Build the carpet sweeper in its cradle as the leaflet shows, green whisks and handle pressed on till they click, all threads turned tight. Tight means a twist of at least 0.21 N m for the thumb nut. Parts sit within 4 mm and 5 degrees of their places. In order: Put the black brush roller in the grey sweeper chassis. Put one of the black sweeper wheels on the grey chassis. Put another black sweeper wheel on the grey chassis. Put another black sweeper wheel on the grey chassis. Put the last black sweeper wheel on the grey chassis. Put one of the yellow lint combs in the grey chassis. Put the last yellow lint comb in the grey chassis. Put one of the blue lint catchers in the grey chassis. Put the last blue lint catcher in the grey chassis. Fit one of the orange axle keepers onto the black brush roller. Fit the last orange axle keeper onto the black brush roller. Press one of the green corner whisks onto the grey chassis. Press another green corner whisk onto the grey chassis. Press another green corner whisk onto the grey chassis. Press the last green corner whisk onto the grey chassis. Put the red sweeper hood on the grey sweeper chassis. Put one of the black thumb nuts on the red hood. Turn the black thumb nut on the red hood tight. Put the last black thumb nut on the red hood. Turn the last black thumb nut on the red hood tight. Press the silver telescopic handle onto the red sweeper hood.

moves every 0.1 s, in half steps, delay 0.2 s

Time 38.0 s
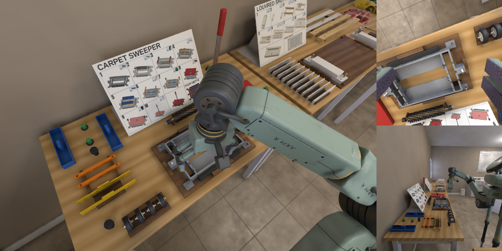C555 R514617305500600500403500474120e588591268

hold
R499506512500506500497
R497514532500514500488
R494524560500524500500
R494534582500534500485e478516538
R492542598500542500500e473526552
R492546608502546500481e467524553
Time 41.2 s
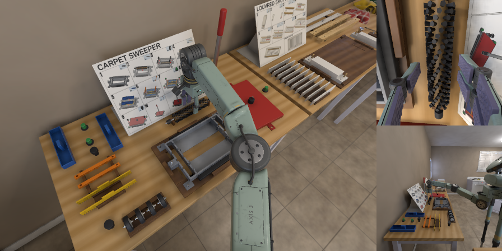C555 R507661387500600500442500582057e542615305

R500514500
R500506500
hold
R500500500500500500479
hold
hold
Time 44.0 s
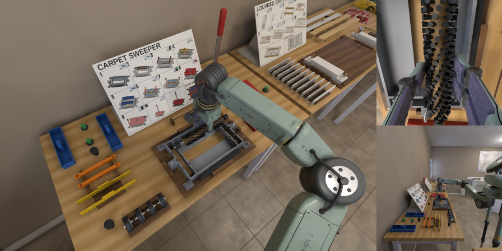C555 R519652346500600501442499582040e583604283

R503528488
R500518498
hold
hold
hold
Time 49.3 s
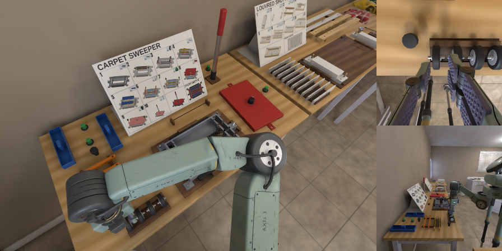C555 R457651272500600501582500557026e542602301

hold
R500514502
R500528502
R500534500
R500530500
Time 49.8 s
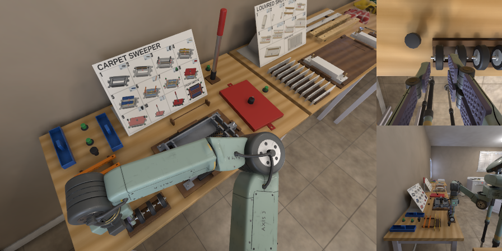C555 R457653272500600500582500557026e542603301

R500520500
R500514500
R498508500
hold
R500500500
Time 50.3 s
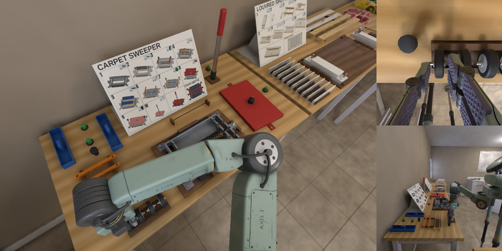C555 R457659272500600500582500557026e542605302

R500498500500500500483
hold
R500500500
hold
hold
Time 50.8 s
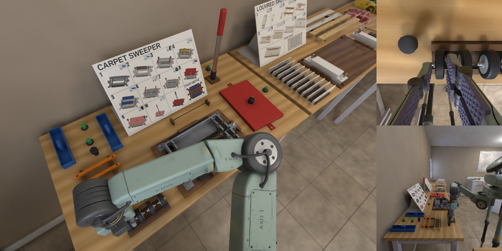C555 R457659272500600500582500557015e542605302

hold
R500500500500500500495
hold
hold
hold
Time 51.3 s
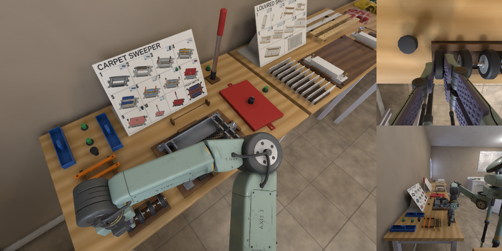C555 R457659272500600500582500557013e542605302

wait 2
R500476500
R500450504
R498424520
R498418544
R504440579
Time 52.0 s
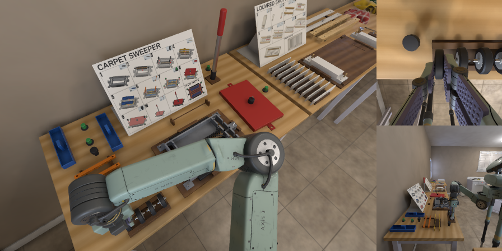C555 R457650274499600500582500557013e543601300

R518474606e524520504
R539496616
R557502612
R570502603
R576502602
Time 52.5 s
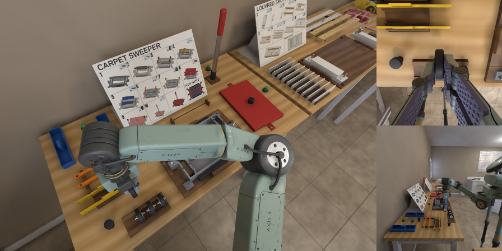C555 R463642298499600499582501557013e551605300

R581504600e558514486
R581504598e555494475
R575506592e544494478
R570514585
R552528563
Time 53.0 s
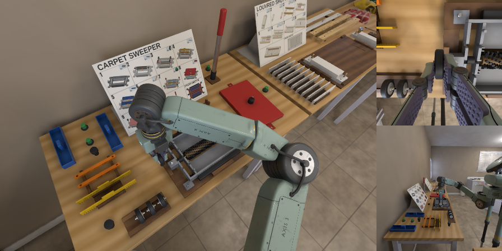C555 R483643324499600500582501557013e565608296

R532540539
R514540519
R504532504
R500518500
hold
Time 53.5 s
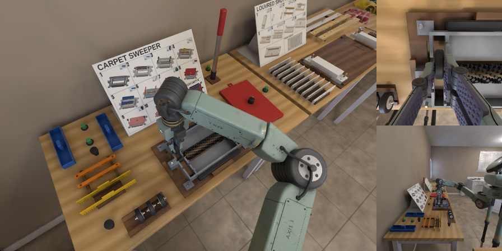C555 R491651333500600500582500557013e570613296

hold
hold
R498500500498500502500
R498502500
R500506500498500502500
R500510500
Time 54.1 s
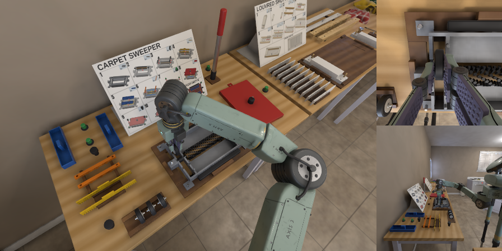C555 R491652333499600499582501557013e570614296

R500512500
R500512500
R500512498
R500512500
R500512500
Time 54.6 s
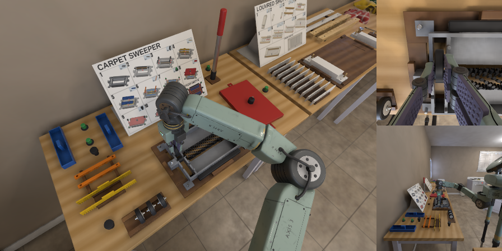C555 R491655333499600499582502557013e571615296

R500512500
R500512500
R500510500
R500506500
hold
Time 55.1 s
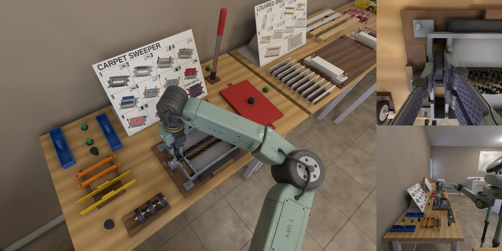C555 R491658333498600499582502557013e571617296

hold
R500502500500500500510
R500500500500500500509
hold
hold
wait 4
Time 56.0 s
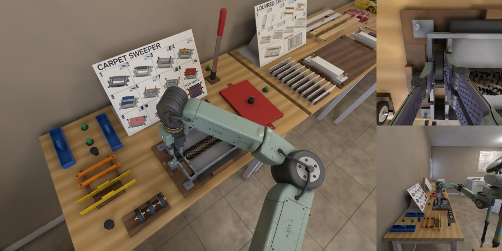C555 R491658333498600499582502557022e572617296

hold
hold
hold
hold
hold
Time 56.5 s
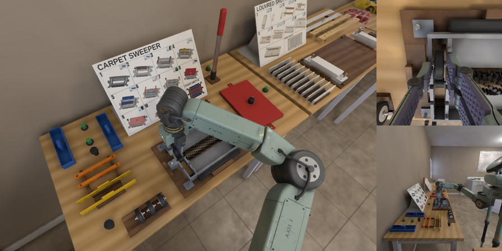C555 R491658333498600499582502557022e572617296

R500496500
R500478498
R495458489
R480450458
R463456424
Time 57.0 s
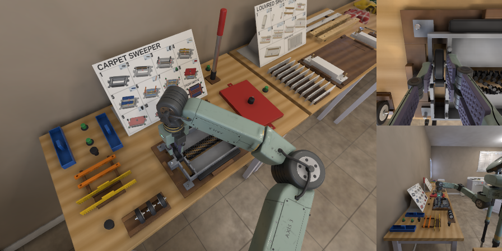C555 R491655333498600499582502557022e571615296

R453472401
R450484391500500498503
R448494390
R447498388
R447502386
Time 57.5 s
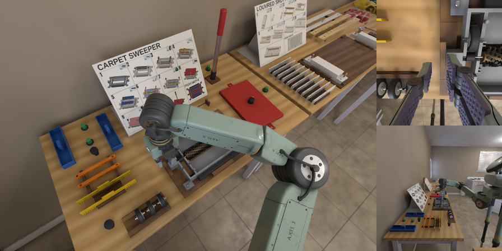C555 R481647311499600500582500557024e567607295

R448506390e455478510
R453508401500500500500e453480509
R462512418e455484508
R474516441498500500500e462506514
R483516464e470530523
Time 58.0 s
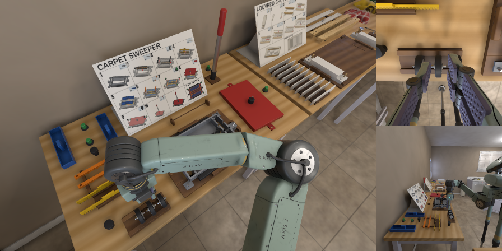C555 R468648285500600501582500557025e556600296

R491514485e482530518
R496506496e493514507
Re498502502
hold
R500502500
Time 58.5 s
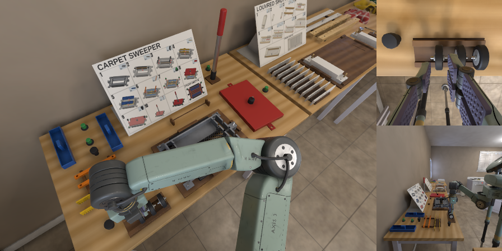C555 R465651278500600500582500557025e552604300

R500514500
R500528500
R498534500500498500500
R498528500
R500520500
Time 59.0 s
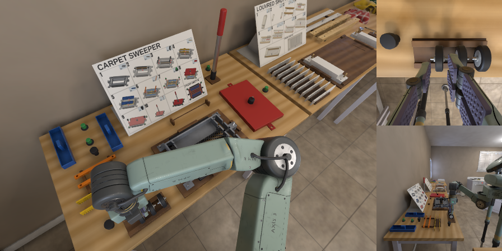C555 R465655278500600500582500557025e552606300

R502516500
hold
R500502500
hold
R500500500500500500484
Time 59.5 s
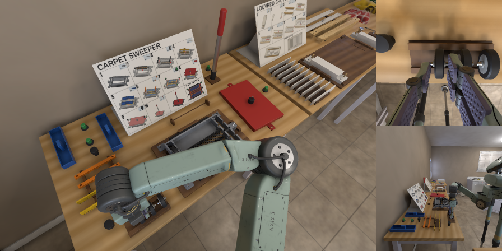C555 R465659278500600500582500558025e552608301

hold
hold
hold
hold
hold
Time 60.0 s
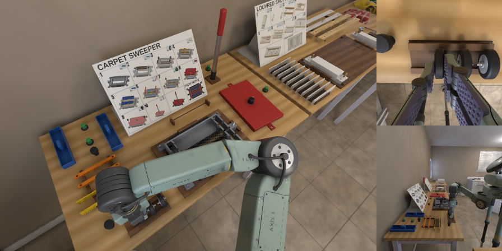C555 R465659278500600500582500558014e552608301

R500500500500500500495
hold
hold
hold
hold
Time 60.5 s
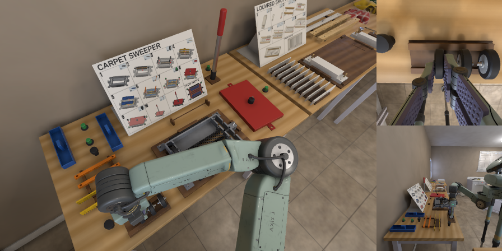C555 R465659278500600500582500558013e552608301

R500476500
R500452504
R498426518
R502416540
R517440570e517498494
R537474594e534522497
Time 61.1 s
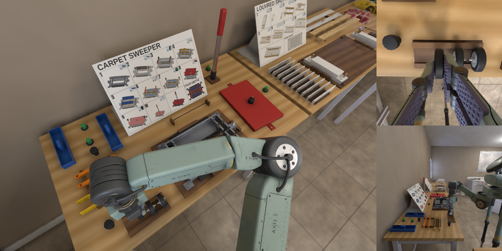C555 R465646282500600500582500558013e552603299

R563496601
R584500591
R597500580e588502460
R601504574e585498456
R598508570e574504459
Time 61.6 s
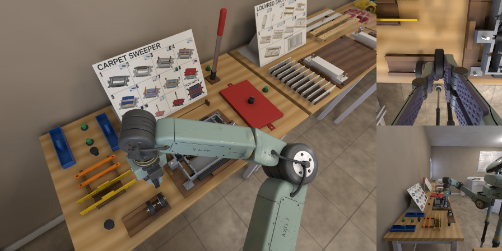C555 R482642304499600499581501558013e568608295

R587516561e560498460
R564528544e545498466
R540538526
R517540512
R506532505
